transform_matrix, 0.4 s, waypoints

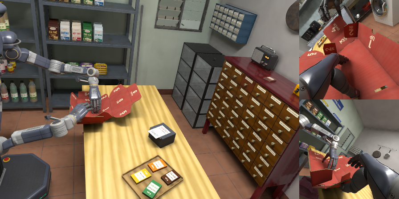R 507 -191 950, 37 62 -69, 41 55 73, 67, tips 15 5 124, 21 87 125, 4 87 126, -13 87 121, -27 90 109. L 566 43 835, 2 -2 -100, -6 100 -2, 96, tips 16 9 123, 21 -106 124, 4 -106 125, -13 -107 122, -28 -104 102. Base. Camera 506 -1276 1727, 28 81 -51, 96 -24 15
right matrix: -0.832 0.409 0.374 0.507 0.553 0.553 0.624 -0.191 0.048 0.726 -0.686 0.950; gripper: 0.067; thumb: 0.015 0.005 0.124; index: 0.021 0.087 0.125; middle: 0.004 0.087 0.126; ring: -0.013 0.087 0.121; little: -0.027 0.090 0.109
left matrix: -0.998 -0.059 0.015 0.566 -0.059 0.998 -0.021 0.043 -0.014 -0.022 -1.000 0.835; gripper: 0.096; thumb: 0.016 0.009 0.123; index: 0.021 -0.106 0.124; middle: 0.004 -0.106 0.125; ring: -0.013 -0.107 0.122; little: -0.028 -0.104 0.102
base: 0.000 0.000 0.000

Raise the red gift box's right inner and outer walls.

right matrix: -0.886 0.368 0.281 0.506 0.463 0.695 0.550 -0.102 0.007 0.618 -0.786 0.980; gripper: 0.064; thumb: 0.015 0.008 0.125; index: 0.021 0.086 0.125; little: -0.027 0.089 0.109
left matrix: -0.998 -0.055 0.000 0.564 -0.055 0.998 0.017 0.044 -0.001 0.017 -1.000 0.824; thumb: 0.016 0.008 0.123; middle: 0.004 -0.106 0.126
